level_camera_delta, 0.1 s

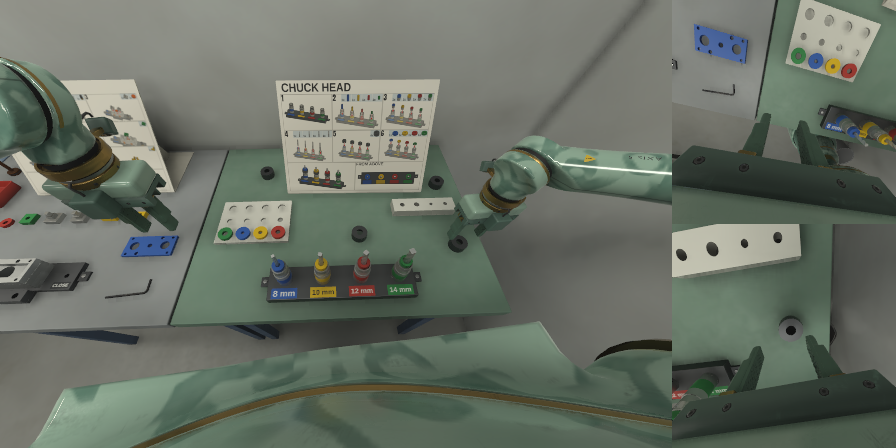R 314 463 279, 0 100 -1, 99 1 12, 60. L -312 326 214, 0 100 0, 100 0 6, 37. Base. Camera 543, 0 84 55, 100 0 0

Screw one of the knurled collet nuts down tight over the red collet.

R512526506501498499500 L500500500 B500500500
